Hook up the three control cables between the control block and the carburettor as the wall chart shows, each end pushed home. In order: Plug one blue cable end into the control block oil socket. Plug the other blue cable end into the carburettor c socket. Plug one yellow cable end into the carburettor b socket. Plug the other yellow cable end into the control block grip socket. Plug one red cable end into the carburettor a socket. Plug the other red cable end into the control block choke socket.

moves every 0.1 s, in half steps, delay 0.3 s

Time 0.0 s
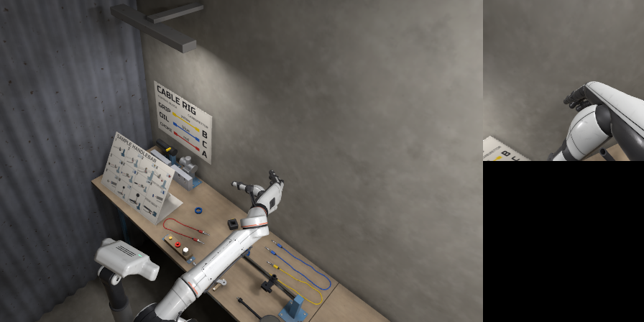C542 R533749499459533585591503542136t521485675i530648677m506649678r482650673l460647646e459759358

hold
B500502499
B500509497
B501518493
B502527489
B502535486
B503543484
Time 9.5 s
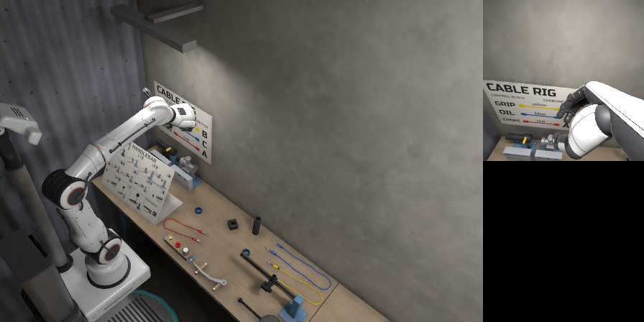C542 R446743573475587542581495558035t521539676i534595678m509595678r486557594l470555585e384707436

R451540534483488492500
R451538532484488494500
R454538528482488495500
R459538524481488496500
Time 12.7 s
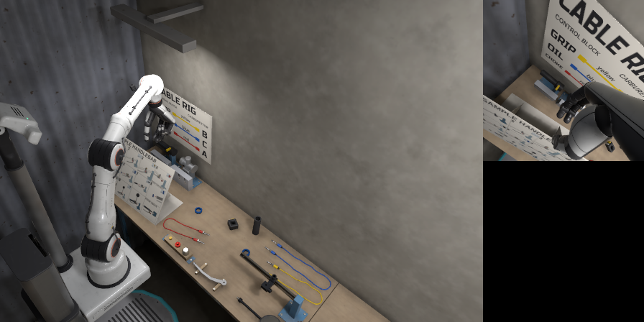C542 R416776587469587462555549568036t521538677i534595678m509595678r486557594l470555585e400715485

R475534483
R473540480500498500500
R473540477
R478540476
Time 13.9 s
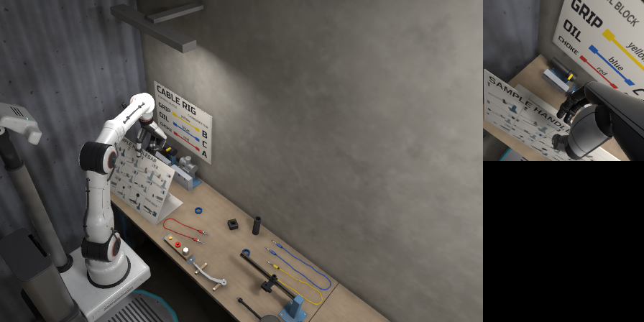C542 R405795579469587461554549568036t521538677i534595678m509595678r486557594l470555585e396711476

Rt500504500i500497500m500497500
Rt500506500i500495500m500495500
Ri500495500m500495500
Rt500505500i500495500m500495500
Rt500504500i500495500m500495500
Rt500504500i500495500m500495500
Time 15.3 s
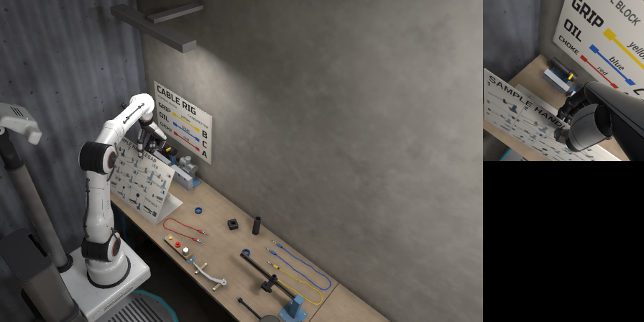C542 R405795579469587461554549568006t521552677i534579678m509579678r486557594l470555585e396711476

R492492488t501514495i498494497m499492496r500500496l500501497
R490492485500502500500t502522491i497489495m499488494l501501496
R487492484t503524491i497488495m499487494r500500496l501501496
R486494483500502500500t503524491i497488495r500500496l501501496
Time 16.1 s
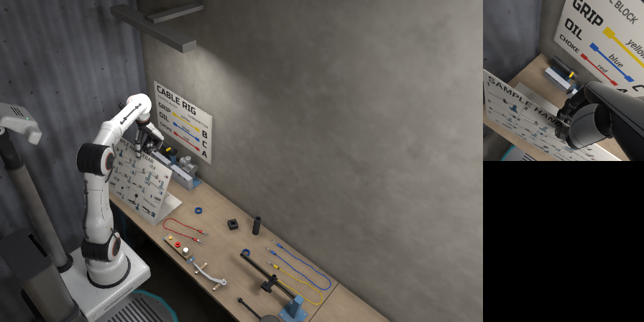C542 R402794576469587462555549568000t522556676i534575678m510575678r486557589l470557580e395710473

R492502491r500501496l500501497
R497502495
Rr499501497l500501497
hold
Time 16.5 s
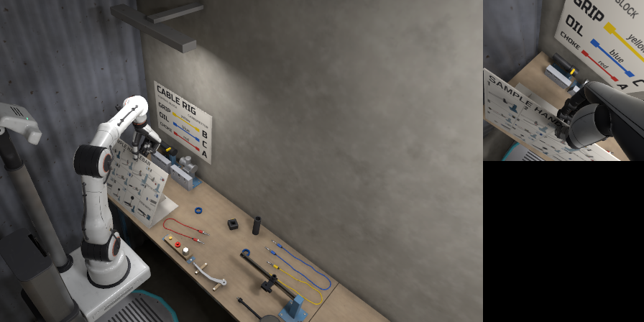C542 R400795573469587463556549567000t522556676i534575678m510575678r486558584l469558576e394709470

Rr499502498
Rt502518493i497491496m498490495r500502499
Rt501506498i499497499m499497498r500500501
Rt500499500i500501500m500501500r500499501l500500501
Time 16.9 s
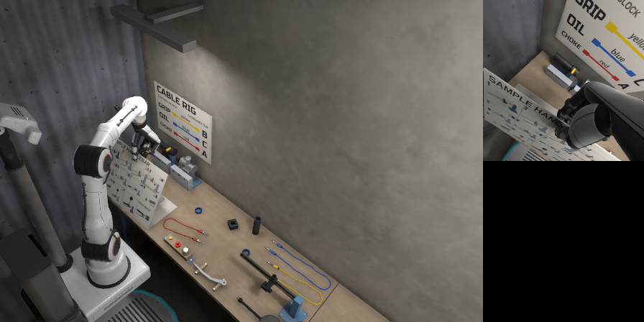C542 R399795573469587462556549567000t522556676i534575678m510575678r486559580l469560572e394709470

R500498496t500499500m501501500
Rt500498500i500502500m501502500
Rt500498500i500502500m500502500
Rt500495500i500507500m500507500r500499502l501499501
Rt500490500i500511499m500513499r500500505l500500504
Rt500493500i500510500m499511499r500499505l501497507
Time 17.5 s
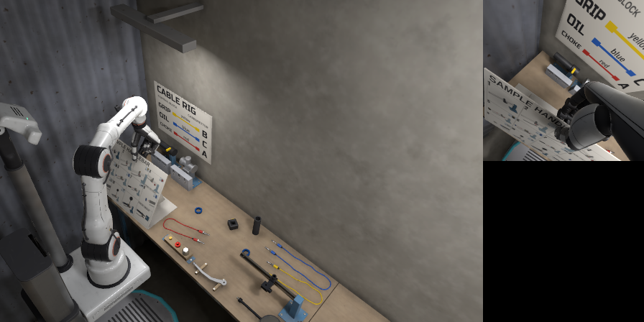C542 R399795573469587462556549567003t521553676i534578678m510578678r486559580l468560573e394709469

Ri500505500m499505500r500499509l501499504
R503496498m499500500l502497505
R508482505m500498500r500499506l501498504
R513464513m500499500r500500503l501498504
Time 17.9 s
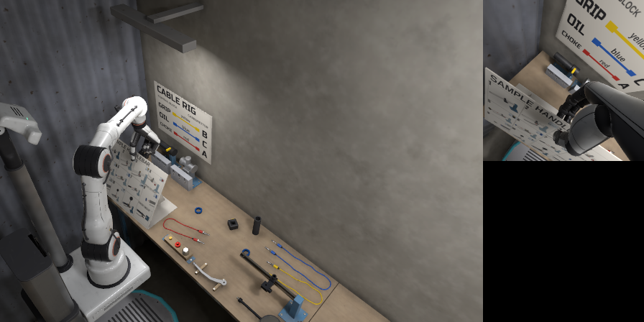C542 R399795573469587462556549567023t521545676i534588678m510590677r486558586l469557578e394709469

R521444522
R525432527l500500502
R521440522
R516458514
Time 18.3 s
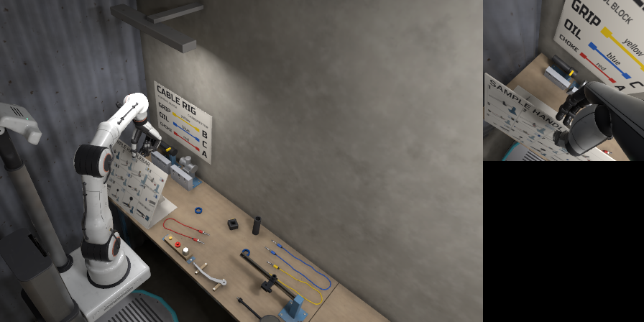C542 R401790575468587463556549567022t521545676i534588678m509588678r486557593l470555583e394709471

R509478506
hold
hold
hold
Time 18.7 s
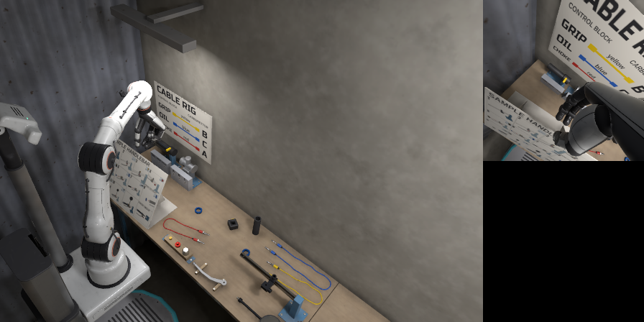C542 R405779580469587463556549567022t521545676i534588678m509588678r486557594l469555585e396710475

hold
Rt500494502i499509503m499495497
Rt499476504i497528505m498480479
Rt500456502i492546501m498472453
Rt501451497i494545496m500484443
Rt501464495i492530494m501497457
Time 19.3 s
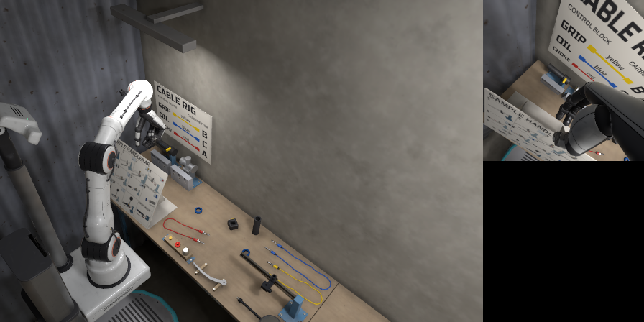C542 R405779580469587462556549567028t521541678i534595680m509585675r486557594l469555585e396711476

Ri494514496m502501478
Rm501499490
hold
Rm500500498
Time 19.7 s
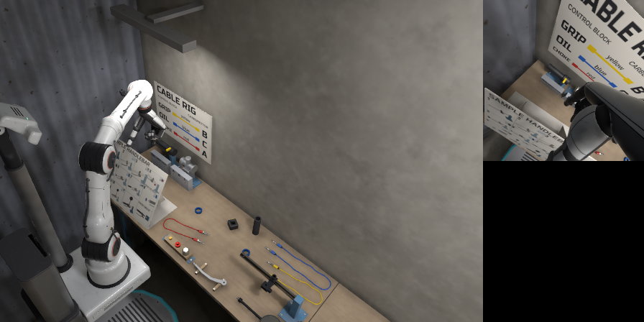C542 R405779580469587462556549567096t522487676i525646677m508563612r486557594l469555585e396711476

hold
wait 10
R514500489t500507501i500497501
R530502480503500501500t500513501i500491501
R553506468t500515501i500488501
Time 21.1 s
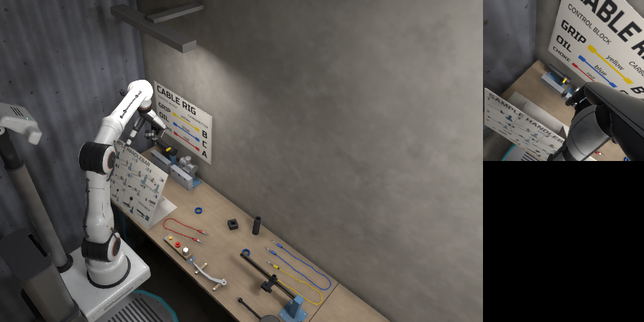C542 R405779580469587462556549567099t522485675i522647677m509562605r486557594l469555585e396711476

R570510457503500501500t500513500i500488500
R584512450504500500500t499512500i499489500
R594514443506498498500t499513500i499488500
R599516440506498498500t500513500i500489500
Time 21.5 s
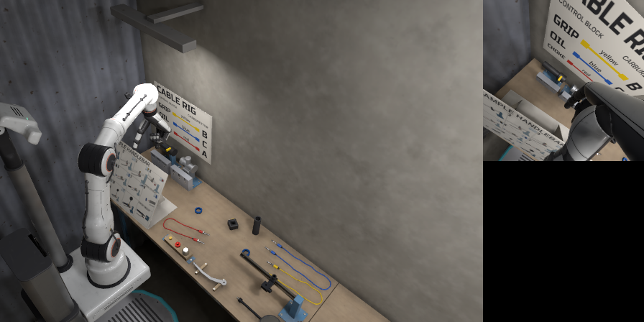C542 R413780575468587463556548567078t522499677i522635678m509562605r486557594l469555585e397710473

R601518439505500497500t500511500i500489500
R599518440507500496500t500509496i500489495
R598518441507500496500t500508491i500488489
R595518441507500496500t501510483i502488481
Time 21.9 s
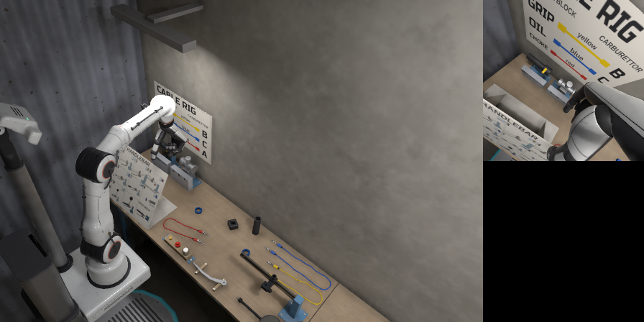C542 R434784564469589467555546570055t521515677i521620678m509562605r486557594l469555585e398708465

R597520440506500494500t501506487i502489484
R597522440506500494500t501504491i502490491
R595526441506500494500t501507493i501490497
R596528438506500494500t502512495i501494499
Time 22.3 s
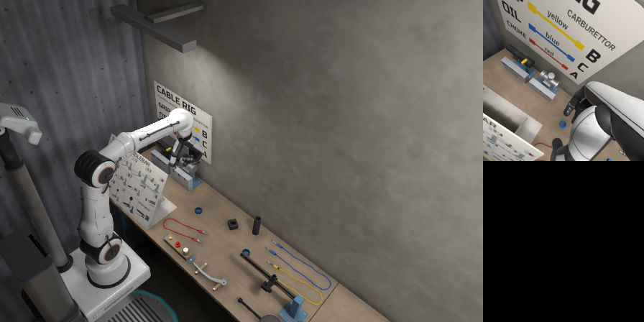C542 R455789551470591471556541572032t522529663i523602662m509562605r486557594l469555585e400707459

R594526439506500494500i501495500
R592526440507500493500
R594528439507502493500i500498500
R593532437507502493500
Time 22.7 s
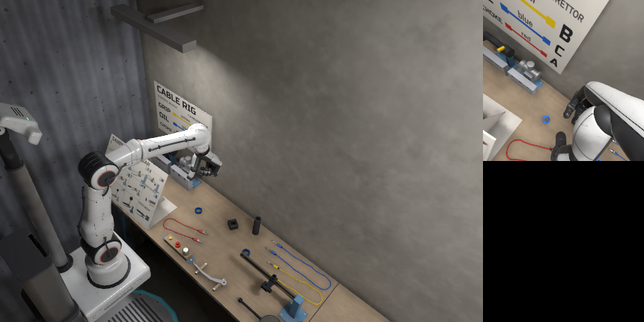C542 R476795539473593475557536574017t524538655i524592656m509562605r486557594l469555585e403707458

R592532440507502493500t500497500
R591532441506502494500t500500499i501497499m500500499r500500499l501501499
R591532441506502494500t500501500i500499500m500500501r500500501l501500500
R591534441506500491500t500503499i500498499m499500500r499500500
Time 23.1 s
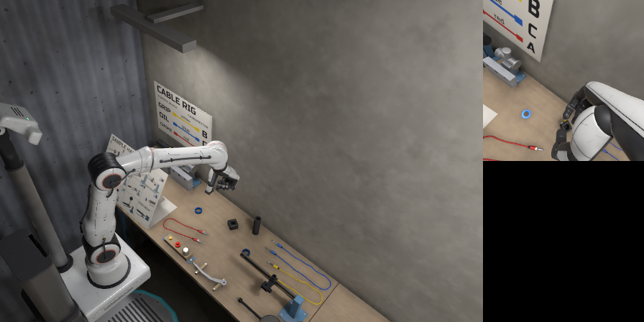C542 R497801526476595481559530575013t524542655i525590657m509562605r486557594l469555585e409708458

R590534440508502490500t500502500i499501500m500500501r500500501
R590536440508502490500
R589538442506502491500t500500501
R586540444506502491500
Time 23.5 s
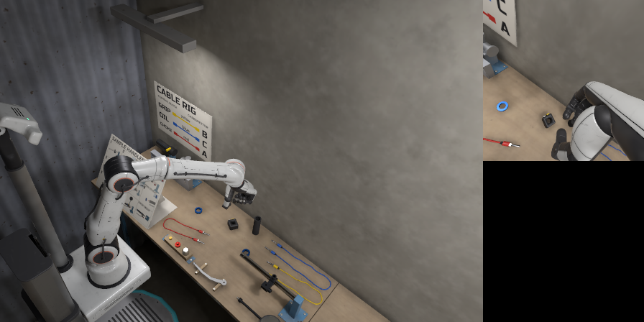C542 R517809513480597486560524576011t525543654i525589656m509562605r486557594l470555585e419711458

R587542443508502490500
R586544442508502490500
R586546444511502491500
R586550444510502489500
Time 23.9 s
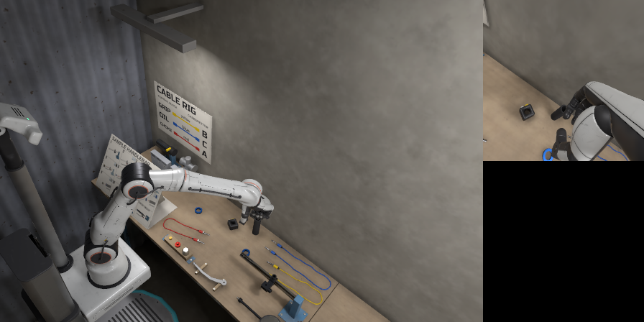C542 R537817501485598491562517576012t525543655i525590656m509562606r486557594l470555585e432716457

R582552447510502489500
R580558451511502488500
R573564455511502488500
R555568464514500489500
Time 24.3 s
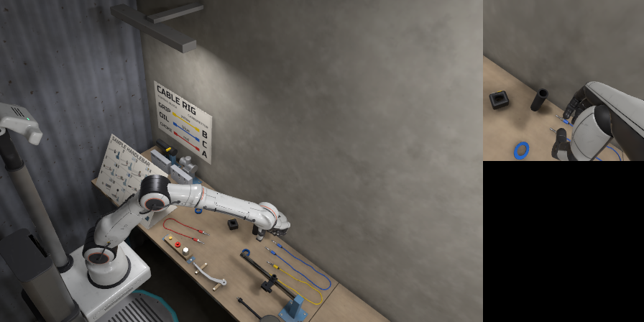C542 R556828489490599498564508577012t525543655i525590656m509562606r486557594l470555585e447725453

R536566479515500490500
R513552494512500492500
R495532508507500493500
R490512511504500495500
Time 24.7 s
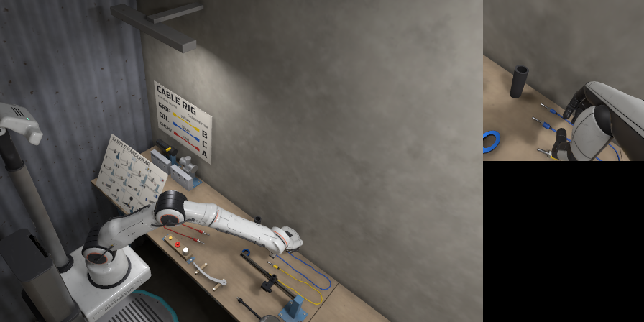C542 R571842480496600507564497577012t525543655i525590656m509562606r486557594l470555585e460738447

hold
hold
hold
hold
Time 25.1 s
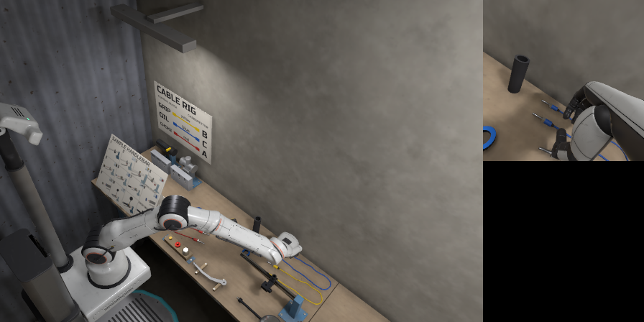C542 R571849481499599512564491577012t525543655i525590656m509562606r486557594l470555585e462741446

R494498502
R493496504
hold
R497496502
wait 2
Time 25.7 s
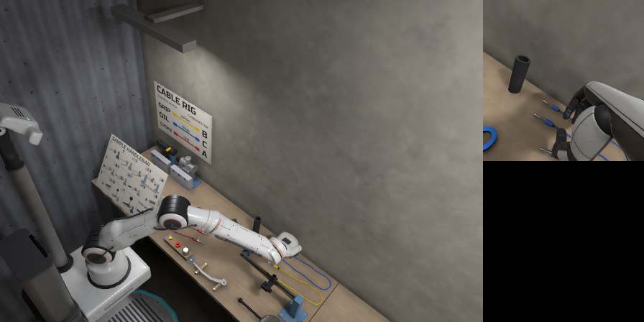C542 R571849481499599512564491577012t525543655i525590656m509562606r486557594l470555585e462741446

R489504509498500501500
R483514518495500503500
R481524522492500505500
R483528518491500508500
R489526512493500507500
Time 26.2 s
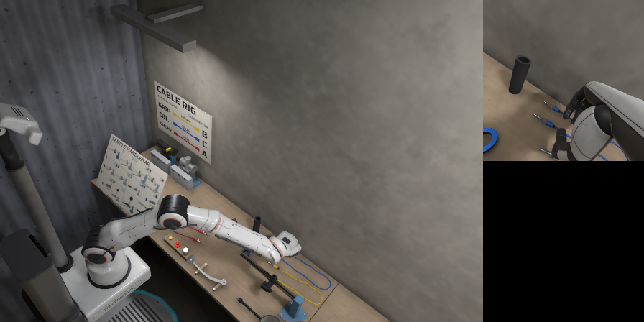C542 R570849482499599511564492577012t525543655i525590656m509562606r486557594l470555585e462741446

R495520503
R497518499
R496516500
R496512500
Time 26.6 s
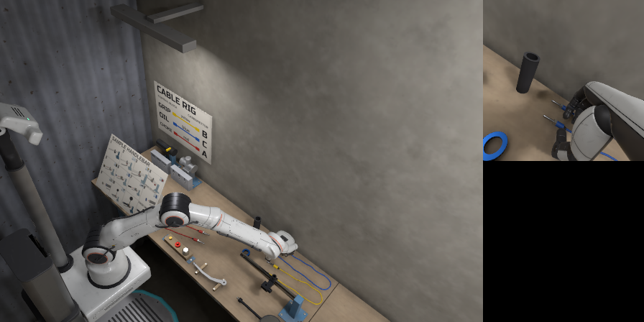C542 R567855486494600506564500577012t525543655i525590656m509562606r486557594l470555585e463742449

hold
hold
Rt500505500i500497501
hold
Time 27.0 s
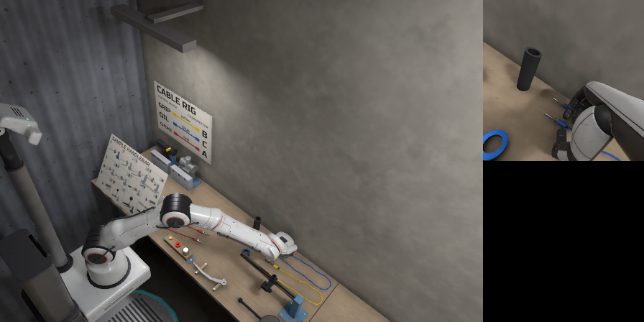C542 R567857486495600506564499577011t525543655i525589655m509562606r486557594l470555585e464743449

Rt500505500i500497501
Rt500503500i500497501
Ri501496501
Rt500502500i501496500
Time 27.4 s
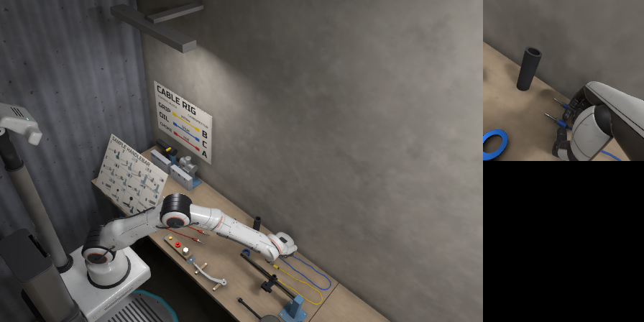C542 R567858486495600506564498577006t525547655i525585656m509562606r486557594l470555585e464743449

Rt500503500i500496500
Rt500503500i500496500
Rt500499500i499500500
Rt500503498i500497498m500500497r500500497l500501498
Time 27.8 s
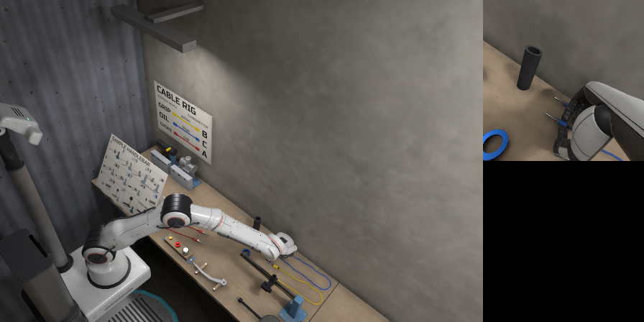C542 R567858486494600505564500577001t525550654i526582656m509562606r486557594l470555585e464744450

Rt501506497i501494497m500499495r500500496l501500496
Rt501507497i501493497r500500496l501501496
R497496499t501508497i501493497m500500495r500500496l501501496
R497488499m500500495r500500496l501501496
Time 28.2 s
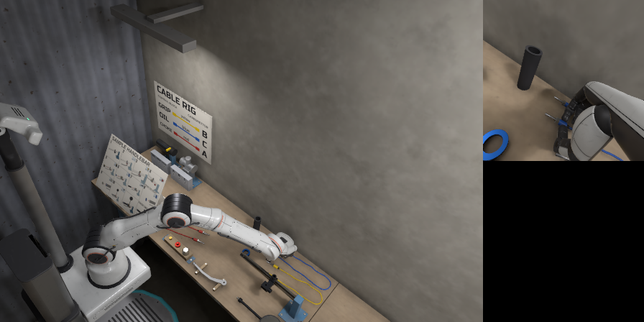C542 R567859486494600505564500577000t524551654i526580655m509562604r486557592l470556583e464744450

R497476499r500500496
R497466499i501493497m500500496r500501496l500501497
R497466499m500500496r499501496l500501497
R497476499
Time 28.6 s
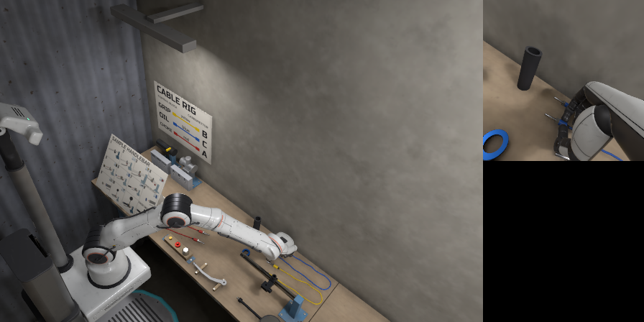C542 R567857486494600505564500577000t524552653i526579655m509561597r486557587l470557578e464743450

R497482499t501508497m500501496r499501496l500501497
hold
hold
Ri501492497m500502498r500502499l500501499
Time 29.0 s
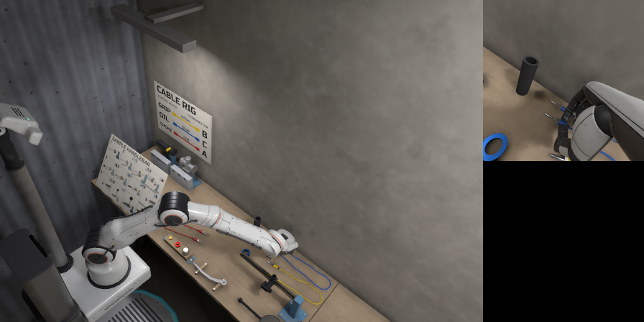C542 R567852485494600505564500577000t524552654i526579656m509561593r486558583l470558575e462741450

hold
hold
Rr500502499
R499498498
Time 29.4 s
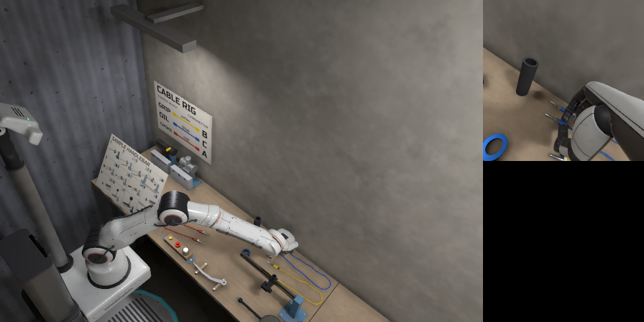C542 R567851485494600505564500577000t524552654i526579656m509563589r486559580l469559573e462740449

hold
hold
hold
R496478500t502513494i503488493m500500501r499500501l501500501
R493456500501502502500t503519490i504483489
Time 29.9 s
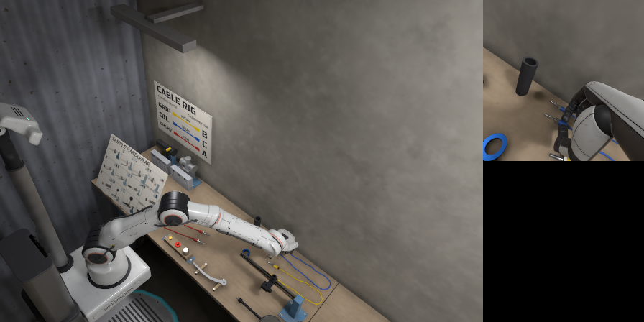C542 R567851485494600505564500577000t524552654i526579656m509564589r486561579l469559572e462741449

R485426503505504504500i504482489
R474406505506506506500t503520490i504482490r500500499
R467388507504506507500m500500499l500500499
R461380509505506508500
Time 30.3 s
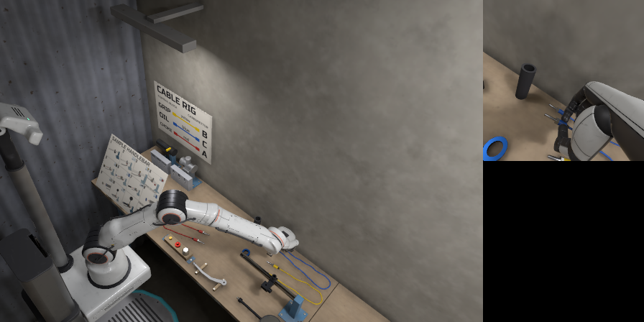C542 R566845485493600506565500576000t524552654i526579655m509564590r485561580l469559573e460739449

R458374508505506508500
R455376508505508508500
R454374506503510508500
R452376507502512506500
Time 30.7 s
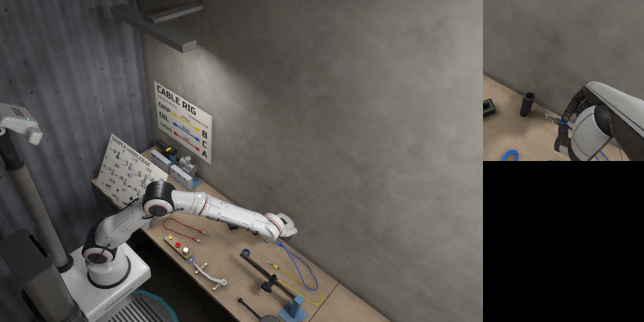C542 R559822487490599511569499573000t524553654i526579656m509564589r486561580l468559572e450728449

R449376507500514504500
R445378507500516504500
R442380506500518504500
R439382506499520503500
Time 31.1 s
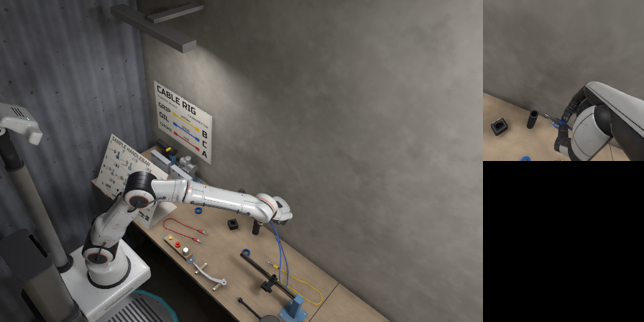C542 R550796489487598515575500566000t524553654i526579656m509564589r486561579l468559572e436718449

R437380505499520503500
R429384505499522503500
R424392504501526502500
R418394503501528502500
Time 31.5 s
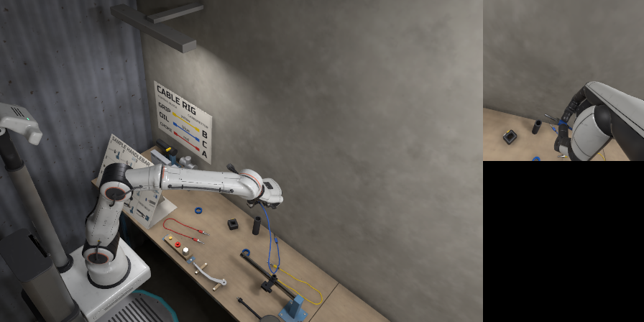C542 R538770491489598517584500555000t524553654i526579656m509564589r486561579l468559572e419710449

R411400503502530503500
R408408502502534503500
R410418501502532503500
R418430498502528503500
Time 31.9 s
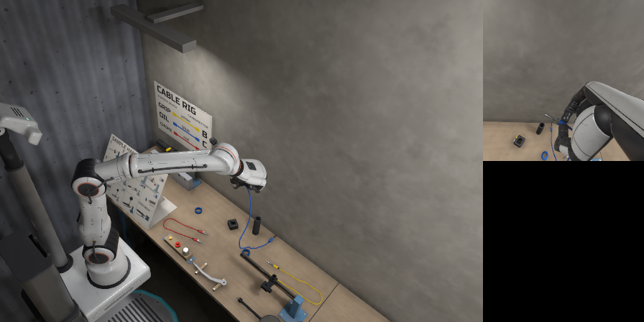C542 R522747492492597521593499537000t524553654i526579656m509564589r486561579l468559572e400706448

R440450499502520503500
R460468500501512502500
R483488499499506503500
hold
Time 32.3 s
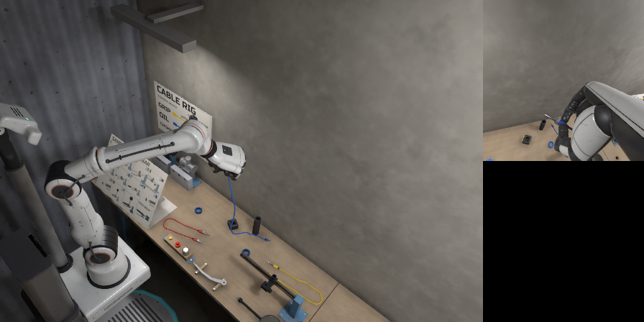C542 R503731492497597526599499514000t524553654i526579656m509564589r486561579l468559572e381707445

hold
R500498500
hold
Rt503518491i504481488
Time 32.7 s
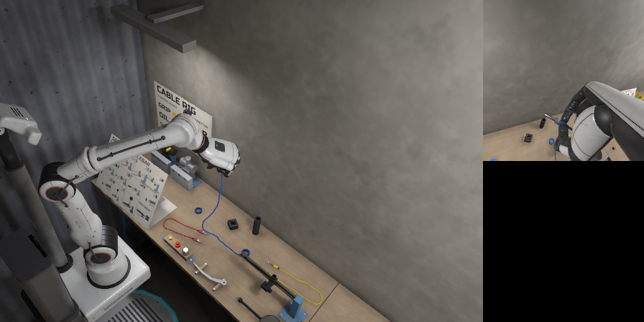C542 R500729492498597526600500510000t524553654i526579656m509564589r486561579l468559572e376707444

R500500500
hold
hold
hold
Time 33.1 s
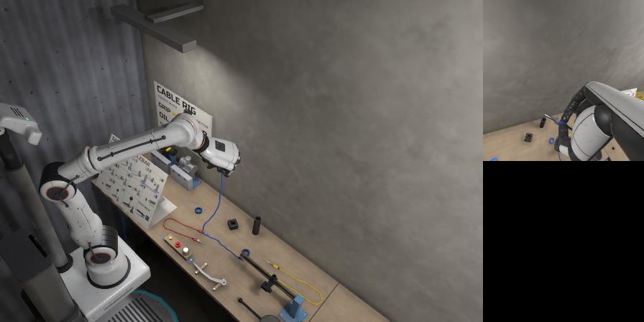C542 R500728492497597526600500510000t524553654i526579656m509564589r486561579l468559572e377707444

hold
hold
hold
hold
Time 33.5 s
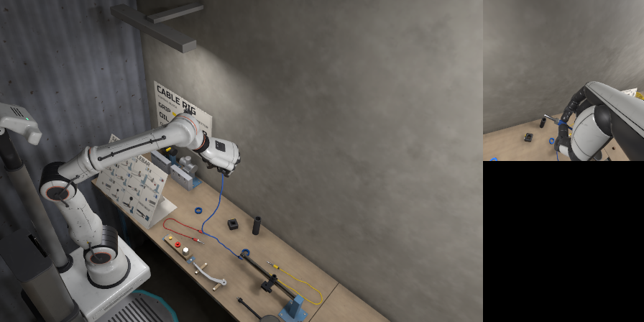C542 R500728492497597526600500510000t524553654i527579656m509564589r486561579l468559572e377707444

hold
hold
R495500518499500498500
R486500540496500498500
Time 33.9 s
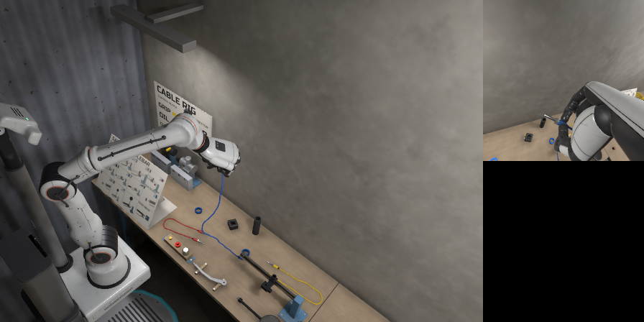C542 R500728492497597526600500510000t524553654i527579656m509564589r486561579l468559572e377707444

R475500568492500495500
R469500592491500494500
R459502610494500494500
R453502619497500492500
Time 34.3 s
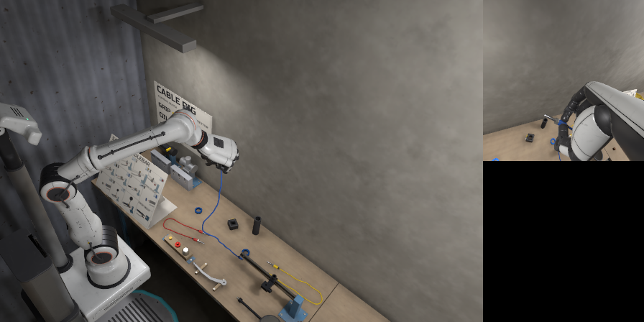C542 R498729498498597524600499510000t524553654i527579656m509564589r486561579l468559572e377707443

R447504620499500491500
R442506616502500492500
R437510612503500493500
R429512608503502493500
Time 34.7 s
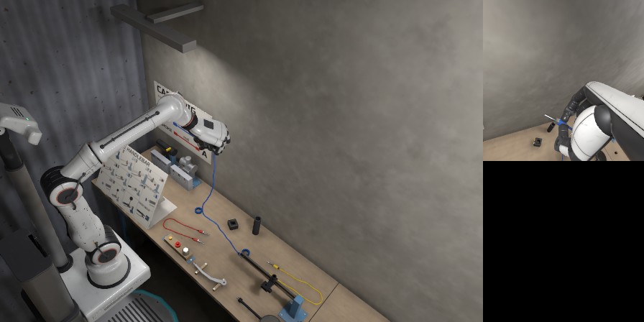C542 R490729521504598519599494509000t524553654i527579656m509564589r486561579l468559572e381707439

R424518604506504494500
R419522600504506495500
R418530594503510501500
R419536588503514505500
